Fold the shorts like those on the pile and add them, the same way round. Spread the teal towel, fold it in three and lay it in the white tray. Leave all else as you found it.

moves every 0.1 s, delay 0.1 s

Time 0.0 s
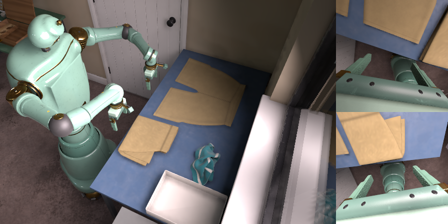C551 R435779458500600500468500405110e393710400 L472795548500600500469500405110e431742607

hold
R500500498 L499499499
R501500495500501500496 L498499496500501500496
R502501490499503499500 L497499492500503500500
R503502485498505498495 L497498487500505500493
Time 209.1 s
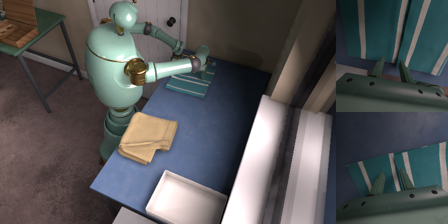C551 R562828594516599493461500408040e531746535 L513828613501600500462500408040e459771660

hold
L499499500
B502501500
B506503501
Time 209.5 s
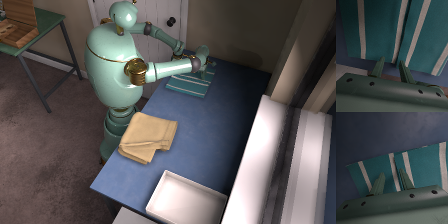C551 R562828594516599493461500408040e532746535 L513828613500600500462500408040e459771660

B510505502
B513506503
R500500500 B515507504
B518509504
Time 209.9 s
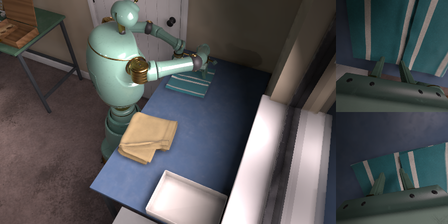C551 R564828599516599494462500407040e534746539 L516828617500600500462500407040e461771664

B520510504
B521510504
B521510504
B520510504
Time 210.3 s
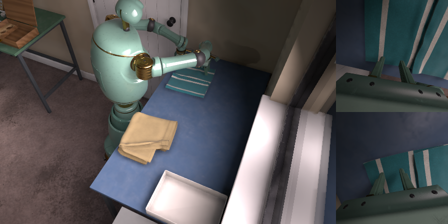C551 R569828608516599494463500407040e540746548 L520828626500600500464500407040e465771672

B518509504
B516508504
B513506503
B509505502
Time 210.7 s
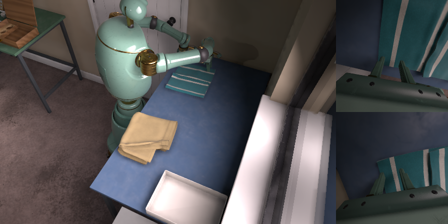C551 R573828617516599494464500407040e545746556 L525828634500600500465500406040e469771680

B505503501
hold
hold
hold
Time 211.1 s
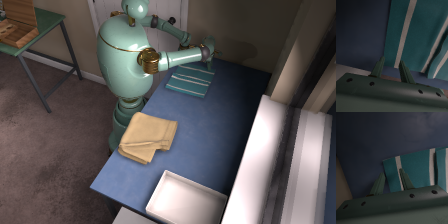C551 R575828620516599494465500406040e547746559 L526828637500600500465500406040e470771682

hold
R499501500 L499502500
R499504499 L499504500
R499506499 L499506500
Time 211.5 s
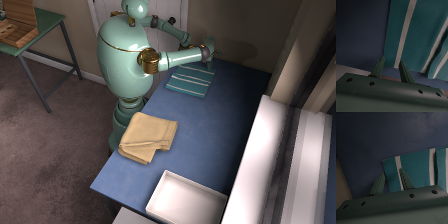C551 R575829620516599494465500406040e547747559 L526829637500600500465500406040e470771682

R500507499 L499507500
R500507499 L499508499
R499507499 L499508499
R499506499 L499506500
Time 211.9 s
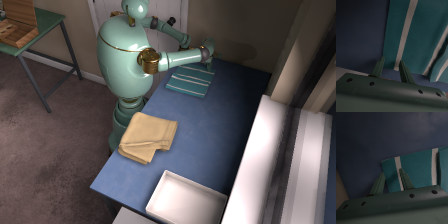C551 R575832620516599494465500406040e546749559 L526832637500600500465500406040e469773682

R499505500 L499505500
hold
hold
R500499499
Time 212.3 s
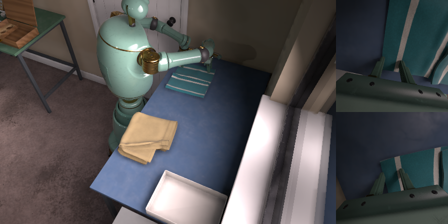C551 R575834620516599494465500406040e546750560 L525834637500600500465500406040e469775681

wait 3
L500499500
hold
L500499500
hold
hold
R500501500 L500500500
R500502500 L500501500
R500502500 L499502500
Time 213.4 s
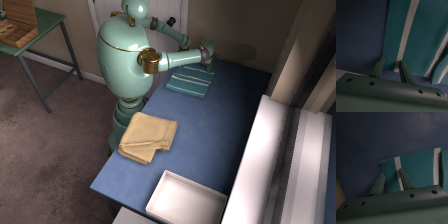C551 R575834619516599494465500406040e546750560 L526834637500600500465501406040e469775681

R500502499
R500503499 L499501500
R500503499 L500501500
L500502500500500501500
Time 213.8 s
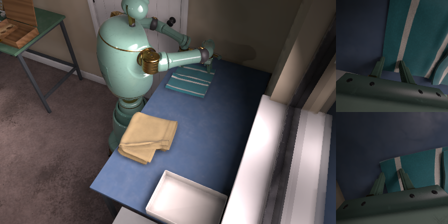C551 R575835619516599494465500406040e546751560 L525834637501600500465500406040e469775681

hold
R500503499 L500502500
hold
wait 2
R500503499499500500494 L500502500500500500495
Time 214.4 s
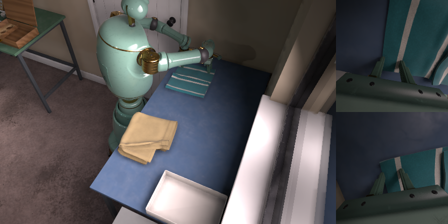C551 R575835619516599494465500406040e546751560 L526835637500600500465500406040e469775681

R499503498 L499502499
R499503498500500500496 L499502499500500500493
R499503497 L499502499
R499502497500500500495 L499502499500500500496
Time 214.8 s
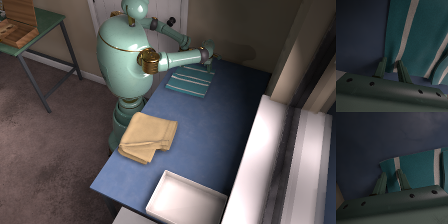C551 R575835619516598494465500406031e546751560 L525835637500600500465500406030e469775681

R499502496 L499502498
R499503496499500500495 L499502498500500500495
hold
R499503497500500500495 L499502498500500500495
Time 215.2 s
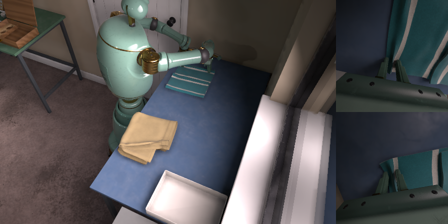C551 R574835618516598494465500406021e547750559 L525835636500600500465500406021e469775681

R498502496
R498503496500500500496 L499501498500500501496
R499503497 L499502498
R499502497499500500497 L499502498500500500496
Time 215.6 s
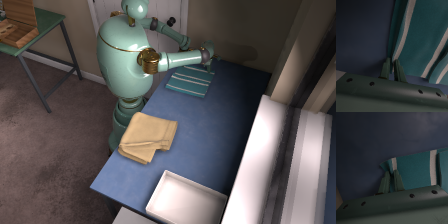C551 R574835617517598494465501406012e547750557 L525835636500600500465500406012e469775681

R499503496
R499503497500500500497 L498502498500500500497
R499503496
L499502498
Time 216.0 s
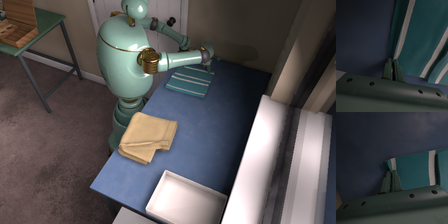C551 R574835617517598494465501406005e547750557 L525835635500600500465500406005e469775681

R499502498
hold
R499503498499500501508 L499502499500500500508
hold
hold
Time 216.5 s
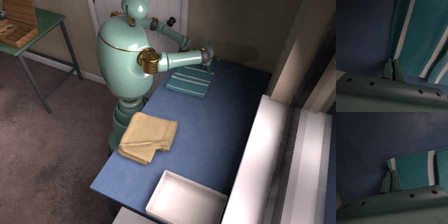C551 R574835616516598494465500406005e547750556 L525835635500600500465500406005e469775681

R500503499
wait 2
R499502499 L499501498
R499501498 L499500498
R499499497 L498498497499500501500
R498496496 L498496496
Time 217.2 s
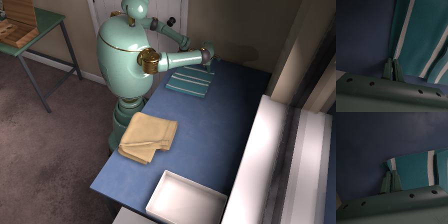C551 R574835616516599494465500406005e547750556 L525835635500600500465500406005e469775681

R498493495 L498493496
R497490494 L497491495
R497488493 L497489493
R496488492 L496487491
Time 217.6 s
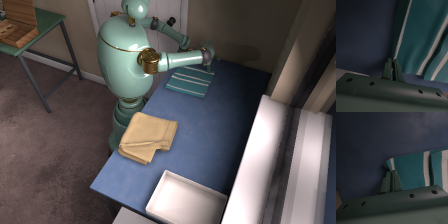C551 R573832614516598494465500406005e548747554 L524832633500600499465499406005e470774681

R496488490 L496487490
R495487489 L495487489
R494487488 L494488489
R494488488 L494488488
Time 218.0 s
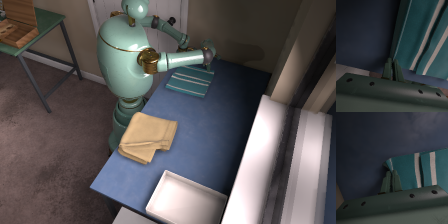C551 R571827610516598494465500406005e550743549 L523827629500600499465499406005e472770680

R495490488 L495489488
R495490487 L494490487
R494490486 L494490486
R494491485 L493491485
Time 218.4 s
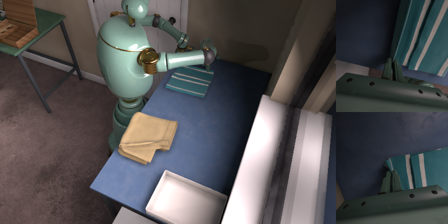C551 R569822605516599494465500406005e551739543 L520822624500600499465499406005e474767679

R493493485 L493492485
R493495485 L494494485
R493496484 L493496485500500501500
R493498484 L492498484
